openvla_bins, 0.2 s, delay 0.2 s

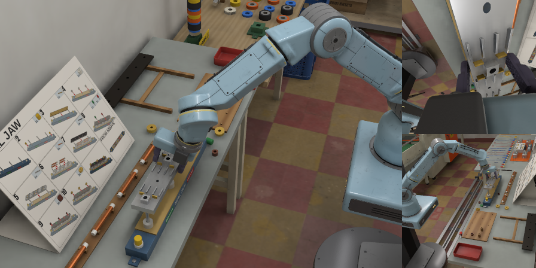R -53 82 1259, -24 67 70, -91 -40 8, 57. Base. Camera 1003, 0 -75 -66

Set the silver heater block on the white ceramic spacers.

128 135 134 128 128 128 165 128 128 128
